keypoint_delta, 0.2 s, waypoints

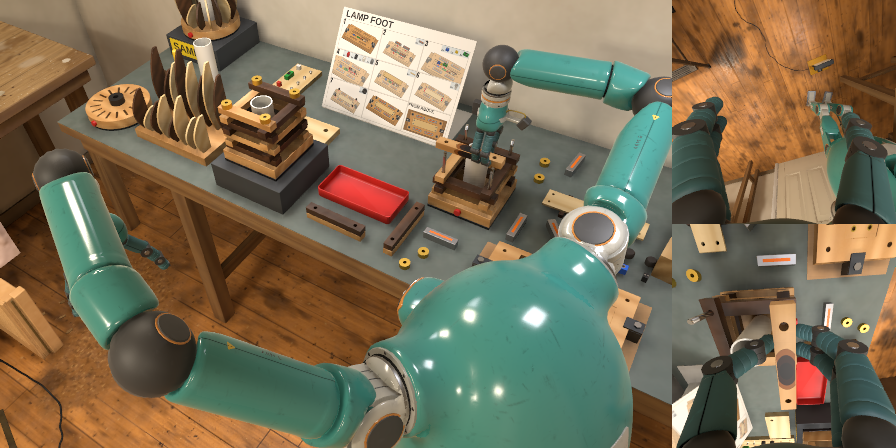R 296 904 1057, 1 100 -1, -56 0 -83, 18, tips 0 -17 145, 12 18 146, -12 18 146. L -391 754 601, 0 100 1, 84 -1 54, 126, tips 0 75 145, 12 -74 147, -12 -74 147. Base. Camera 1112, -4 73 69, 100 5 0

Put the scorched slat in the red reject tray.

R491494503492500488508500512t500517493i500486495m500486495 L500500500 B500500500
